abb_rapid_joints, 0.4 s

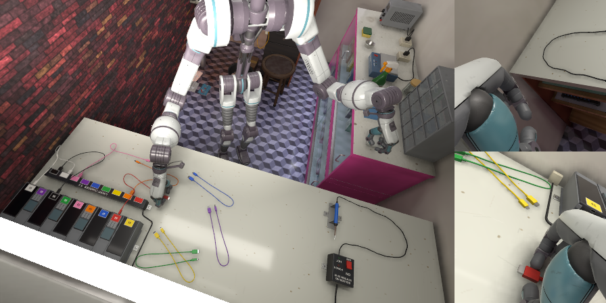R joints 9 26 16 100 15 -73 26, 595 -553 -2, 5 8 -100, 83 -56 0, 12, tips 24 34 132, 26 78 134, 9 54 92. L joints 24 31 10 113 21 -97 18, 621 482 202, 0 1 -100, -94 -34 -1, 2, tips 24 -42 133, 27 -75 135, 9 -54 93. Torso joints 567. Base. Camera 1010 -382 1102, -48 15 -86, 22 97 5
T_ROB_R: MoveAbsJ [9.4,26.5,16.0,100.2,15.4,-72.7,25.9], vmax, fine, tool0;
T_ROB_R: g_MoveTo 11.8;
T_ROB_R: Set_thumb [24.4,34.2,132.2];
T_ROB_R: Set_index [26.3,78.3,134.0];
T_ROB_R: Set_middle [8.6,54.4,91.6];
T_ROB_L: MoveAbsJ [23.9,31.4,10.5,113.0,20.5,-97.0,18.0], vmax, fine, tool0;
T_ROB_L: g_MoveTo 2.4;
T_ROB_L: Set_thumb [23.9,-41.7,132.9];
T_ROB_L: Set_index [26.9,-74.9,135.5];
T_ROB_L: Set_middle [9.0,-54.0,92.8];
Set_torso [567.3];
Set_base [0.0,0.0,0.0];

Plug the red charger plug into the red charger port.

T_ROB_R: MoveAbsJ [9.6,26.9,16.3,101.2,15.9,-74.1,25.9], vmax, fine, tool0;
T_ROB_R: g_MoveTo 13.3;
T_ROB_R: Set_thumb [24.3,34.8,133.1];
T_ROB_R: Set_index [25.6,81.8,135.4];
T_ROB_R: Set_middle [8.7,54.2,92.7];
T_ROB_L: g_MoveTo 2.6;
T_ROB_L: Set_thumb [23.8,-41.5,132.9];
T_ROB_L: Set_index [26.1,-74.9,134.8];
T_ROB_L: Set_middle [9.0,-54.0,93.4];
Set_base [0.0,-0.1,0.0];
